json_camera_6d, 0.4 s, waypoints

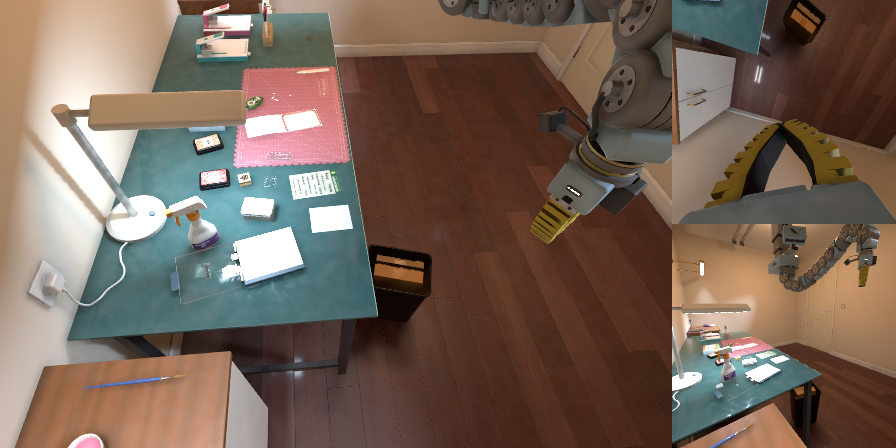R 301 10 518, -3 60 80, 79 -47 38, 0. Base. Camera 920, 2 -58 -81
{"arm": {"position": [0.301, 0.010, 0.518], "rotation": [-0.607, -0.647, 0.460, 0.794, -0.474, 0.381], "gripper": 0.000}, "base": [0.000, 0.000, 0.000]}

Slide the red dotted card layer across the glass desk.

{"arm": {"position": [0.265, 0.056, 0.535], "rotation": [-0.878, -0.435, 0.199, 0.454, -0.628, 0.632], "gripper": 0.000}, "base": [0.000, 0.000, 0.000]}
